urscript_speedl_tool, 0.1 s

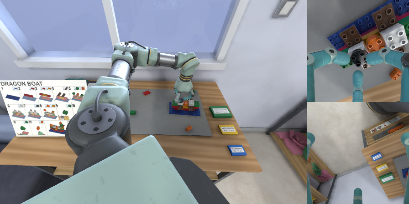R 423 229 -9, 0 100 0, -51 0 86, 142, tips 0 -82 147, 71 41 147, -71 41 147. L 158 519 518, -1 100 -1, 100 1 -9, 29, tips 0 23 132, 20 -11 132, -20 -11 132. Base. Head 59 46. Camera 611, 0 72 69, 100 0 0

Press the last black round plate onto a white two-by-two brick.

speedl(in_tool([0.000, 0.000, 0.000, 0.00, 0.00, 0.00]), a=5) # right
rq_move(0) # right
set_thumb([0.000, 0.000, 0.000]) # right
set_index([0.000, 0.000, 0.000]) # right
set_middle([0.000, 0.000, 0.000]) # right
speedl(in_tool([-0.029, -0.114, -0.026, 0.00, 0.00, 0.04]), a=5) # left
rq_move(194) # left
set_thumb([0.000, 0.000, 0.000]) # left
set_index([0.000, 0.000, 0.000]) # left
set_middle([0.000, 0.000, 0.000]) # left
set_base([0.000, 0.000, 0.00])
set_head([0.00, 0.00])
